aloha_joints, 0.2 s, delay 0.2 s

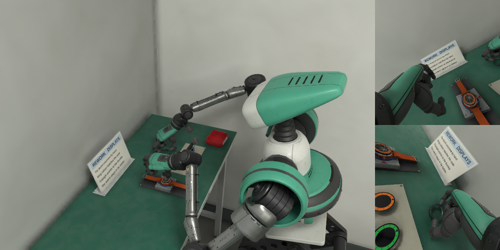R joints 105 57 -112 91 97 -33 -10, 603 -228 12, 3 1 -100, 78 63 3, 25, tips 17 19 107, 16 74 108, 6 45 63, -10 43 56, -22 42 51. L joints 47 27 -45 127 8 -87 58, 526 32 123, 32 -18 -93, -95 -2 -32, 34, tips 16 -13 111, 15 -81 111, 6 -44 74, -10 -40 66, -22 -39 59. Torso joints 182. Base. Camera 37 1015 1048, 29 -79 -54, -94 -35 1
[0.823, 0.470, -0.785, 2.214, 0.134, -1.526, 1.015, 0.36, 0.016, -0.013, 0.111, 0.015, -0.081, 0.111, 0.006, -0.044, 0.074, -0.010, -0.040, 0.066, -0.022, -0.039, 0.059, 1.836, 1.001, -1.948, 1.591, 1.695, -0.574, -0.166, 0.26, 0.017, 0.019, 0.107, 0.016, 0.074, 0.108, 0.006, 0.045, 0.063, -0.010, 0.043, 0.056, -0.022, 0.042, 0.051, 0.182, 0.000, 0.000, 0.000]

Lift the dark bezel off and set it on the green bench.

[0.940, 0.236, -0.914, 1.962, 0.191, -1.753, 0.987, 0.36, 0.015, -0.013, 0.111, 0.015, -0.081, 0.112, 0.006, -0.044, 0.074, -0.010, -0.040, 0.067, -0.021, -0.039, 0.060, 1.834, 0.999, -1.948, 1.587, 1.698, -0.574, -0.171, 0.10, 0.017, 0.026, 0.105, 0.017, 0.067, 0.106, 0.006, 0.045, 0.063, -0.010, 0.042, 0.056, -0.021, 0.041, 0.052, 0.183, 0.000, 0.000, 0.000]
